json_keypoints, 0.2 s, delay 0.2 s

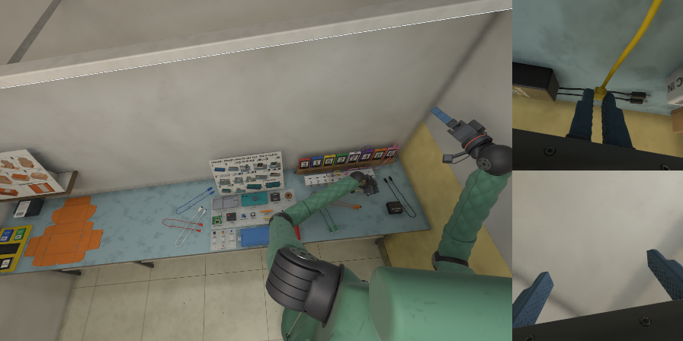R 758 -40 737, 75 65 -13, -42 62 66, 110. L 805 -12 60, 30 -62 -72, 92 40 3, 11. Base. Camera -2 228 1422, 42 30 -85, 42 -90 -11
{"right": {"points": [667.9, -117.3, 753.4, 785.1, -80.0, 694.1, 730.7, 0.9, 780.2]}, "left": {"points": [769.5, 62.4, 147.3, 819.3, -6.0, 60.8, 790.6, -18.5, 59.8]}, "base": [0.0, 0.0, 0.000]}

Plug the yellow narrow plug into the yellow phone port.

{"right": {"points": [667.8, -116.6, 753.5, 785.0, -79.3, 694.2, 730.6, 1.6, 780.3]}, "left": {"points": [774.6, 91.7, 243.6, 815.2, 48.5, 138.8, 795.9, 47.3, 133.7]}}
